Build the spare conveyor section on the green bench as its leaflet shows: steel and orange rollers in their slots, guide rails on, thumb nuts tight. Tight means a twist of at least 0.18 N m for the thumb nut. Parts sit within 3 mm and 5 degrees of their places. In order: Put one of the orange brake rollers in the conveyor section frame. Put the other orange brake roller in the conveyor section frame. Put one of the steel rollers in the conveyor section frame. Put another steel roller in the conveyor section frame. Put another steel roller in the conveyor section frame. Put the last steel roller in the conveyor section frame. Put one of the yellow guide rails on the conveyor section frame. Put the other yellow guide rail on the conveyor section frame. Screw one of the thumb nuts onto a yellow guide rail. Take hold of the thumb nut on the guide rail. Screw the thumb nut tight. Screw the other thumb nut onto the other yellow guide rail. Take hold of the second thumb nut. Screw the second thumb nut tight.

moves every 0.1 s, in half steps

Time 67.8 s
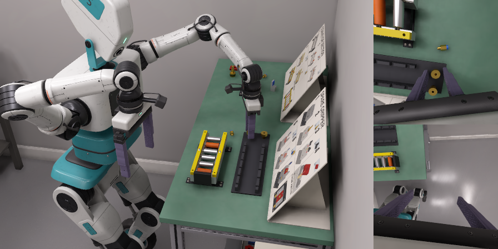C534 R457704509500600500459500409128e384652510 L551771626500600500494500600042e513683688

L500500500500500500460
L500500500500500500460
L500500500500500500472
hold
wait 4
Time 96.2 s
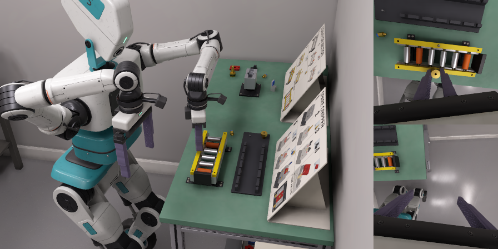C534 R457704509500600500459500409128e384652510 L501756589500600500493500400024e515689663

L502498500498606500500e502508500
L502498498498606500500
L502498498500606500500
L500498500500606500500
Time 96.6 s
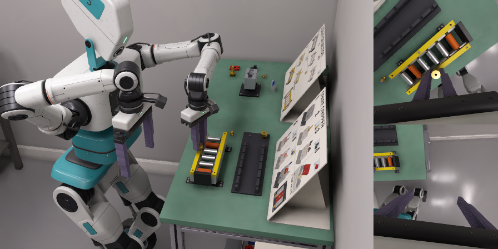C534 R458704509500600500459500409128e384652510 L501756589499600500424500435025e516691663

L498498502498598500500
L500498502498562500500
L500498502500524498500
hold
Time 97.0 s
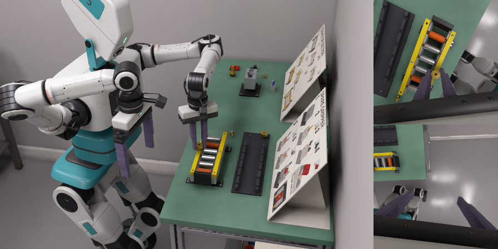C534 R458704509500600500459500409128e384652510 L501756589500600499405500467025e516693663

hold
L500500500500520500500
L500500500500534500500
L500500500500524500500
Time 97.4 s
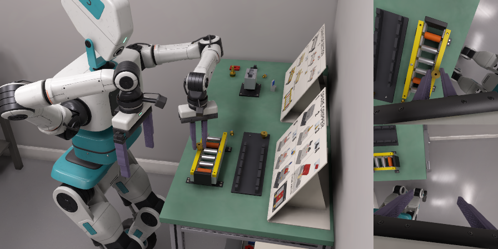C534 R457704509500600500459500409128e384652510 L501756589500600499402500482025e516694663

hold
hold
L500500502500502500510
hold
hold
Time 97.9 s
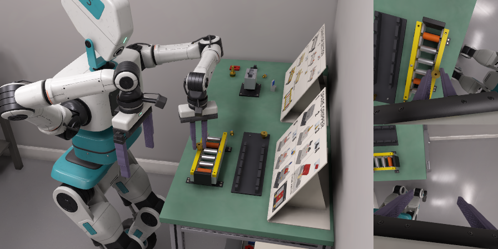C534 R457704509500600500459500409128e384652510 L501756589500600499401500484024e516694663

hold
hold
hold
L502496500500498500500
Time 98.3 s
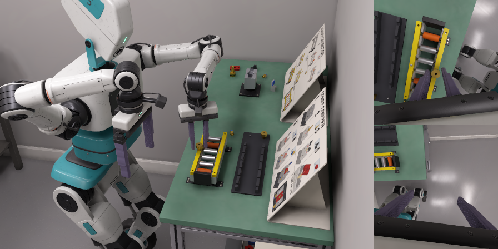C534 R457704509500600500459500409128e384652510 L501756589500600499401500484034e516694663

L506480502500488500500
L514466506500474500500
L530474516502442500500e498478518
L546492524500412500500e500484532
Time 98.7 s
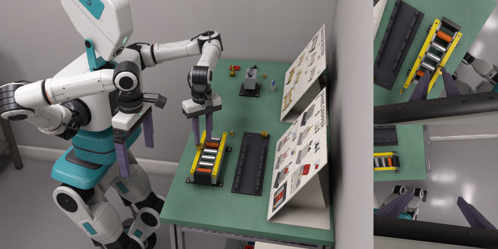C534 R457704509500600500459500409128e384652510 L505751591500600500408500460034e516691665

L554500528500400500500e500488532
L554502530500398502503
L554500528500396500500
L554500528500396500500
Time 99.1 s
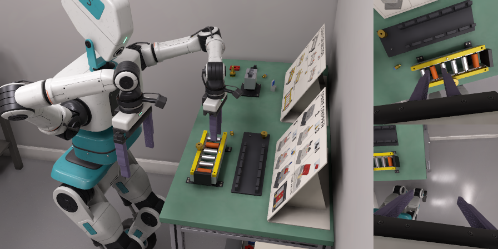C534 R457704509500600500459500409128e384652510 L518751598500600499472499404034e516689673

L554500528500398500500
L552502528502398500504
L552502528502398500500e498492516
L554500528500396500500e496488520
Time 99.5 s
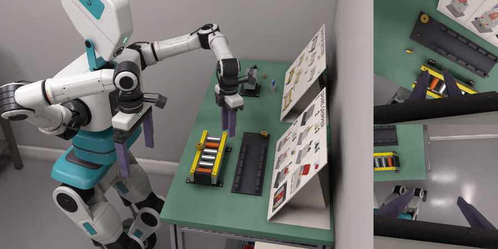C534 R457704509500600500459500409128e384652510 L530751604499600500549500413038e516688677

L554500528500396500500
L554500528500398500500
L554500528500398498500
L552500528500398498503
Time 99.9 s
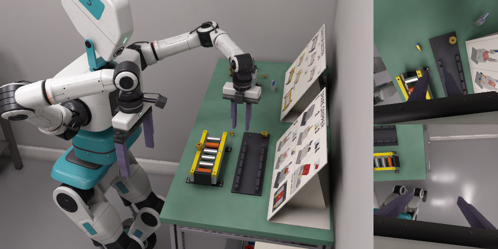C534 R457704509500600500459500409128e384652510 L542751611500600499596500474038e516688681

L552502528500398500500
L554500528500398500500
L554500528502398500500e498492498
L552502528502398500500e498490496
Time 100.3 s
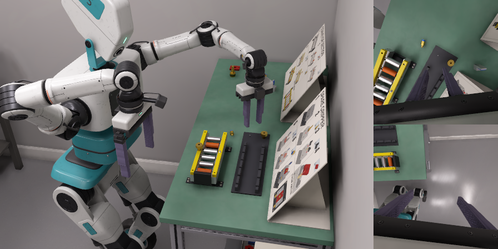C534 R458704509500600500459500409128e384652510 L554751617499600500587501550041e516687681

L550504526500398498500
L548508524500396498500
L540518520502396500500
L528528514502400500503
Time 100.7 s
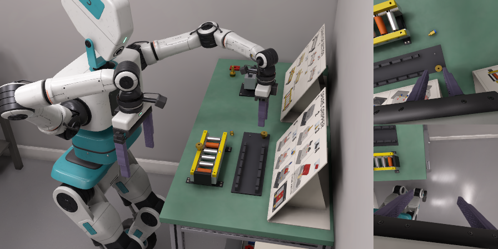C534 R457704509500600500459500409128e384652510 L563755622499600500525500597041e516688680

L518536510500406498500
L510538506500416498500
L504524504500450500500
L502508500500484500500
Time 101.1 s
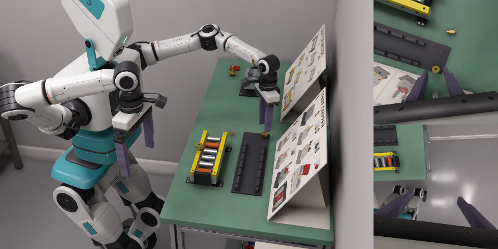C534 R458704509500600500459500409128e384652510 L565761623499600499477500597044e516690680

hold
hold
hold
L500498500500500500500
hold
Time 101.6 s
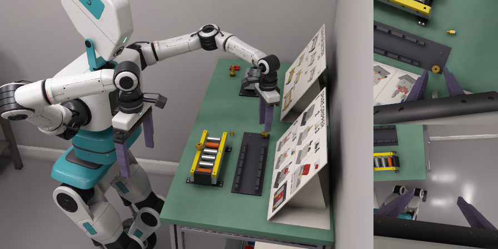C534 R457704509500600500459500409128e384652510 L565761623500600500476500597044e516690680

hold
hold
L498522498
L498542498502500498500
L498548500
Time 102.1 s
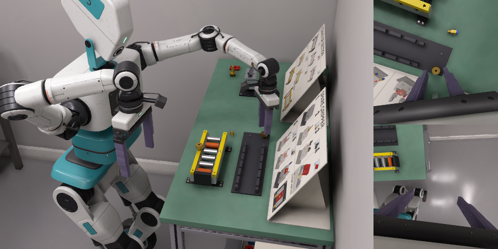C534 R457704509500600500459500409128e384652510 L565765623500600500476500597044e517692680

L498540500
L500526502
hold
hold
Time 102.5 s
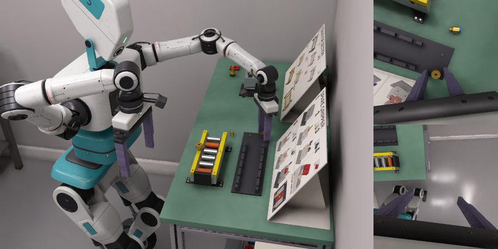C534 R457704509500600500459500409128e384652510 L565771623500600500476500597044e517694680

L500498500500500500460
L500498500500500500460
L500500500500500500460
hold
L500500500500500500460
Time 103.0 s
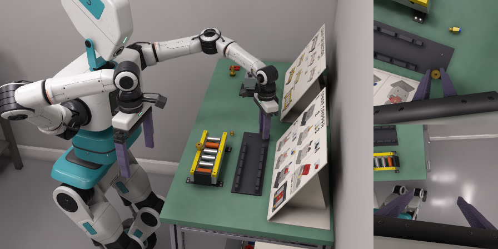C534 R457704509500600500459500409128e384652510 L565771623500600500476500597025e517694680

L500500500500500500475
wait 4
L500472500500498500500
L498444498500494500500
L490422490500478500500e490456494
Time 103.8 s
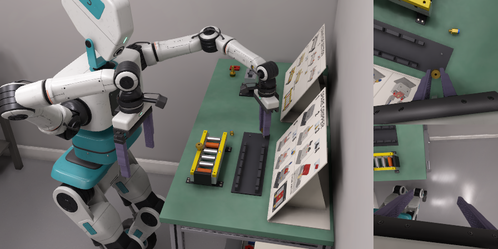C534 R458704509500600500459500409128e384652510 L565765623501600500474500596024e517692680

L478418482500462500500
L458430466500454500500
L442452450500452502500
L432474442500454502500
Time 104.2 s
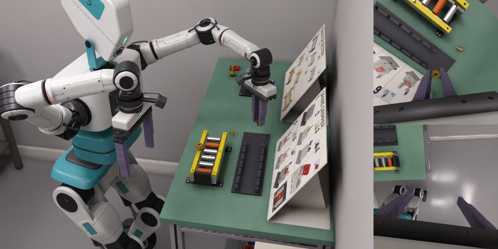C534 R457704509500600500459500409128e384652510 L556750616501600500444500583024e514682678

L428490438500458500500
L426498438500460500500
L424500438500462502500
L426502438500462502500
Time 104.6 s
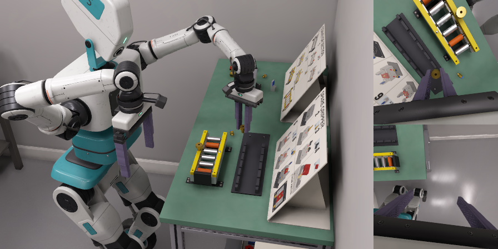C534 R457704509500600500459500409128e384652510 L542749604501600501423500564024e513678672

L426500438498462500500
L426500438498462500500
L430502442500462502500
L448514456500466502500
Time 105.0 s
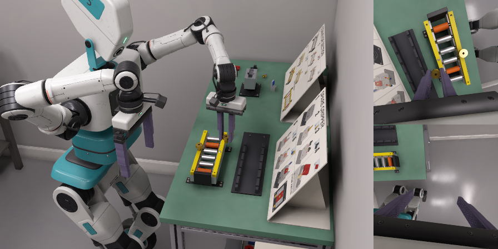C534 R457704509500600500459500409128e384652510 L525749590501600500408500540024e510675662

L470526474498474500500e494496476
L486520490498486500500
hold
hold
